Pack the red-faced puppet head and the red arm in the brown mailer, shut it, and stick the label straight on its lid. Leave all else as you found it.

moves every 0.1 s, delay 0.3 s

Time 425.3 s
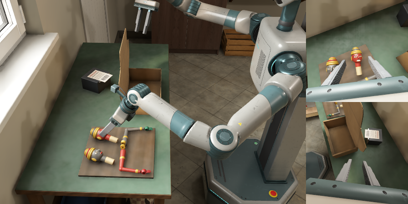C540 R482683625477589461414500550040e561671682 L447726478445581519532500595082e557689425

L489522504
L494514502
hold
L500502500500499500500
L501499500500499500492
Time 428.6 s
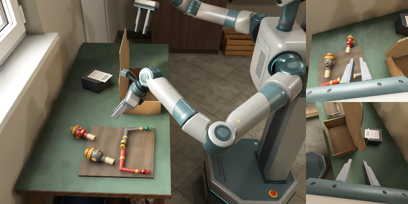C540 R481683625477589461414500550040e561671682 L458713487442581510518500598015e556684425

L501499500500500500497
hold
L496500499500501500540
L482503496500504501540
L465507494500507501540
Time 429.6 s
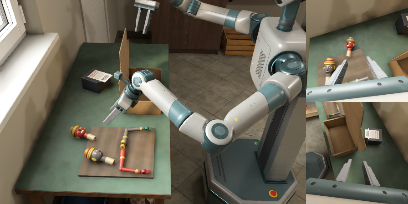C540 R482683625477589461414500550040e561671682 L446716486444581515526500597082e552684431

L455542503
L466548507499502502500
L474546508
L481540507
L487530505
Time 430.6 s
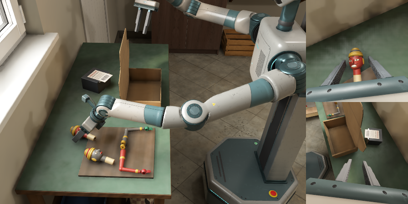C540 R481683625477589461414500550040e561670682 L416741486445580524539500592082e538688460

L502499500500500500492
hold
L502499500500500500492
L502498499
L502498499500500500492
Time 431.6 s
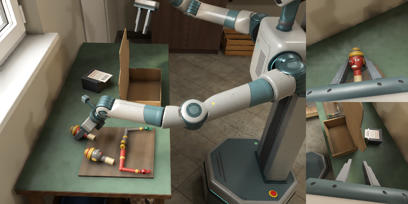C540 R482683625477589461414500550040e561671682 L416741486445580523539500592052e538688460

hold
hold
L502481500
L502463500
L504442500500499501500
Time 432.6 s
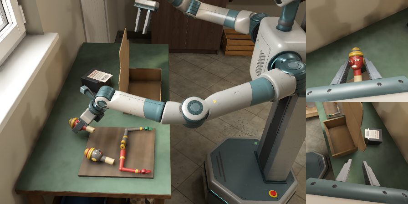C540 R482683625477589461414500550040e561671682 L417724487444580523538501592051e539680454

L567491512500489499500
L572498514500489499500
L573499514501488499500
L574501515501488499500
L573501517501488499500
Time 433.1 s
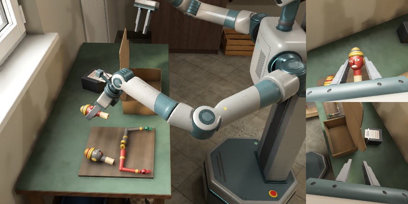C540 R482683625477589461414500550040e561671682 L437713490441579515526501596051e548681435

L572501522500489499500
L564501533500490499500
L553500546500492499500
L538500559500494499500
L525500568
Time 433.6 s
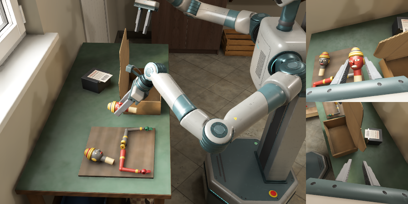C540 R482683625477589461414500550040e561671682 L466713497439579506510500599051e554685428

L516500573
L511499575
L509500575
L507502575e474489563
L506505574e478487562
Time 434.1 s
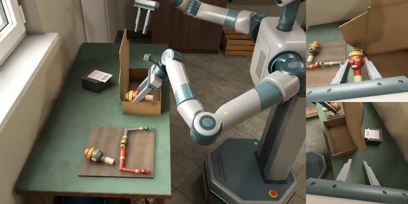C540 R481683625477589461414500550040e561671682 L479713522440580502503500600051e543686447

L505505573
L505506574e485488565
L504506573e488485565
L504506568e492488561
L504505558e496494552
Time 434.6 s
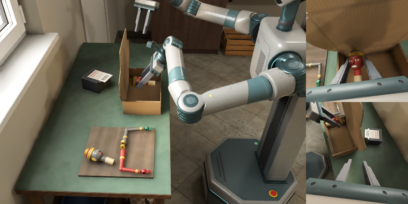C540 R482683625477589461414500550040e561670682 L481715552440580502503500600051e534682473

L503503541
L502501523
hold
hold
hold
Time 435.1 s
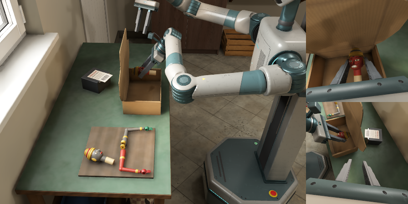C540 R482683625477589461414500550040e561670682 L482717577440580502503501600051e532679493

hold
hold
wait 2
L501498498
hold
hold
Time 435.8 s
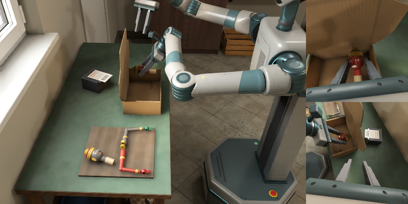C540 R482683625477589461414500550040e561670682 L482718578440580502504500600051e532679494

hold
L499513499
L496529499
L494546499
L493553499
L495549500
L497540499500500501525
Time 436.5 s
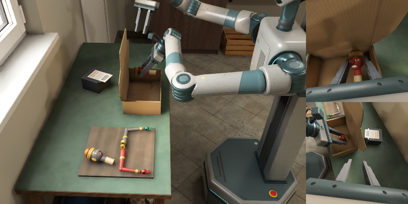C540 R482683625477589461414500550040e561670682 L481723578440580502504500600051e533683493

L500524499
L501511499
hold
hold
hold
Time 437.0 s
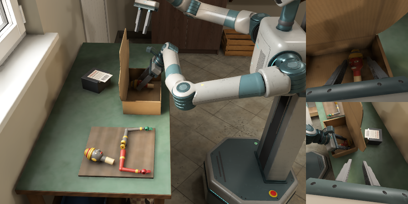C540 R482683625477589461414500550040e561670682 L479740578440580502503500600076e534692493

L504484499
L509467499
L513447497
L516439492500500500497
L515441477500501499500
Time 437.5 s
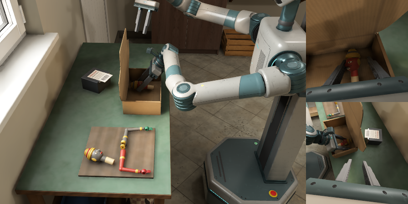C540 R481683625477589461414500550040e561671682 L480737578439580502503500600076e534690493

L513451461500501499495
L508469445500501499500
L505484435500501499500
L503495429
L502499428500501499495e515501430
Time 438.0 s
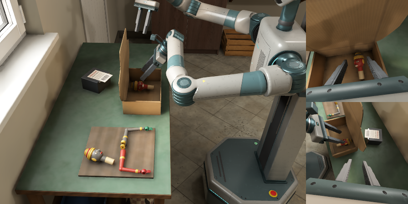C540 R482683625477589461414500550040e561671682 L485716568440580503505500600071e532679483

R499498498501498500500 L502501427500501499500e519500430
R497497496502495499500 L502501428500501499500
R493496493504493499500e487485486 L502501427500501499500
R491495491505491499500 L501501427500501499495
R490494491506490499500e485477481 L501501427499502499500
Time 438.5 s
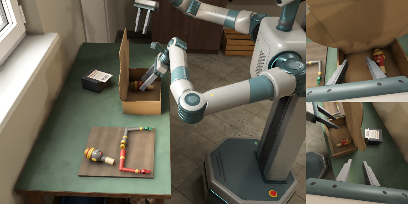C540 R481683625478589461413500549040e560670681 L486715540441580504506500600066e538679455

R489494491507488499500e484475478 L502500427
R489494491507488498500e483474475 L502500428
R488494491507488498500e483473473 L502502428500501499496
R488494491506488498500e485473473 L501501428500501499500
R488494492506488499500e486473473 L502501428500502499497
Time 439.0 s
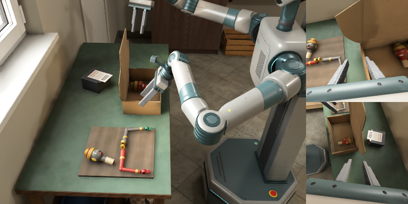C540 R477681621485593465406499535040e554661674 L486715510442581505508500600061e552679429

R488494492506488499500e484475469 L502500428
R488494492507489499500e484478466 L502501428500501499500
R488494492507489499500e484477464 L502500428500501499500
R488495491507489499500e486476463 L501500428500501499495
R489497491506489499500 L501500428
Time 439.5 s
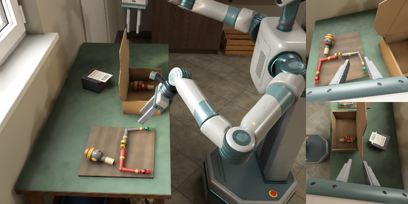C540 R471679618494596472402499519040e549651663 L486716481443582506511500599054e572678408

R491500489505491499500 L502501429500501500500
R494504489503494499500 L502501429500501500500
R498508489 L502500431500502500497
R500506493 L502500439
R501504497 L502499451
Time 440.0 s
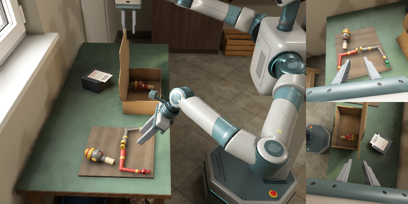C540 R466679614499598479400500505040e544644650 L486717452444582507512500599049e591675396

L501498470499500500500
L501498485
hold
hold
hold
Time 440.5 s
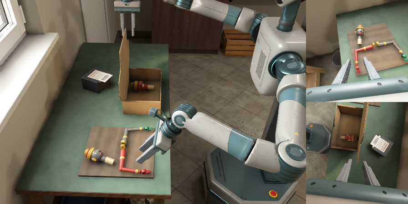C540 R466681612500598479400500504040e543644649 L487717433444583508514500599046e601673391

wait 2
R502499502 L501499502
hold
L501498503
L501498502
hold
R502500501
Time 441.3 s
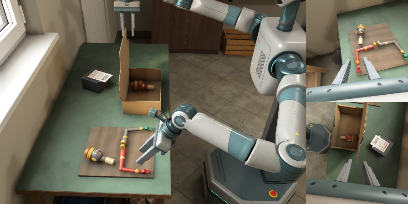C540 R466681612500598479400500504040e543645649 L487717433444583508513500599046e601673391

hold
R502501501 L500500501
R502506500 L495509502500501500500
R502513499500500501496 L489520502500502500500
R502521497 L482532503500503500500
R501525496500500500493 L477539504500503500500e480514510
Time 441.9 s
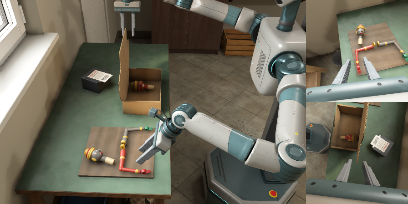C540 R466681612499598479400500504040e543645650 L486718433444583508514500599046e600674392

R501527495 L478539504e480512510
R501526495500500500497 L482535504e484514509
R502522496 L486528503500501501500e486512508
R502517497 L490521502
R502510498 L494513501
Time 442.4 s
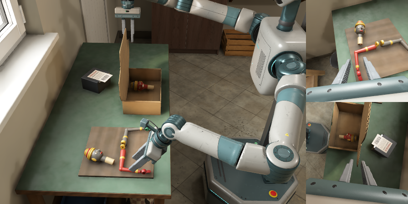C540 R466691610499598479400500504026e543651652 L478733434445583510517500599046e594678395

L498506501
hold
R502500501500500500492 L501499501499500500492
hold
R501500501500500500492 L501499501500500500492
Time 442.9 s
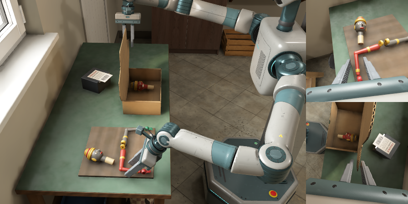C540 R466696609499598480400500504026e543654653 L475739435445583510518500598046e592681396

hold
R501499501499500500496 L501499501500500500492
L501498501
R502499501500500500497 L501498501500500500492
hold
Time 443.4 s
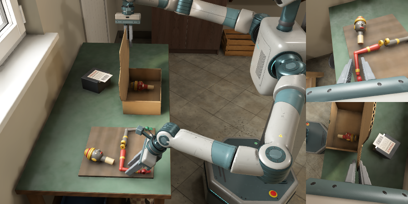C540 R466696609499598480400500504003e543654653 L475739435445583510518500598022e592681396

L501498501500500500493
hold
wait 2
L501481501
L501463502
L501444506
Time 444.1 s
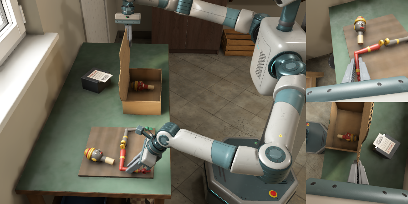C540 R466696609499598479400500504002e543654653 L475739435445583510518500598014e592681396

L502436513500499500500
L503442530
L505454548500498500500
L506472563500498500500
L506485571500497500500e465499521
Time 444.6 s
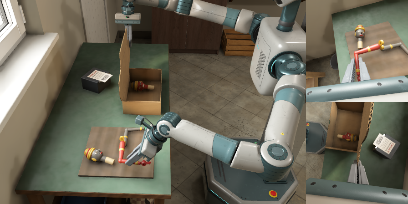C540 R466696609499598479400500504002e543654653 L475722437445583510517500599014e589676397

L506494574500497500500e462502525
L506497575500497500500e459503529
L507498575500497500500e457505533
L507499575500497500500e456504536
L507499575500497500500
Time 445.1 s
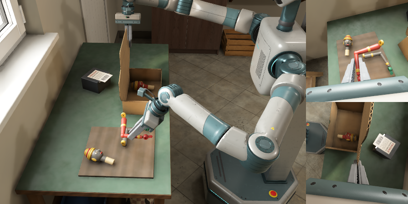C540 R466696609499598479400500504002e543654653 L477713462444583508514500599014e576675404

L507499575500497500500
L507499575
L507499575500497500500
L507498575
L507498575500497501500e459499562
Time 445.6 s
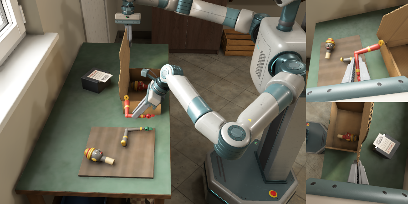C540 R466696609499598479400500504002e543654653 L479713493444583505509500600014e559676421

L507500575500497501500
L507504572
L506510562501498500500
L504513549
L503511530
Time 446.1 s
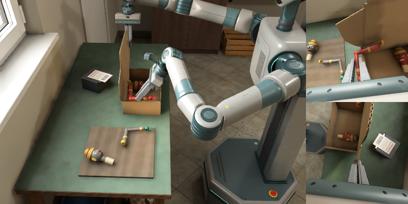C540 R466696609499598479400500504002e543654653 L482713523444583503505500600014e542677445

L502506515
hold
hold
hold
hold
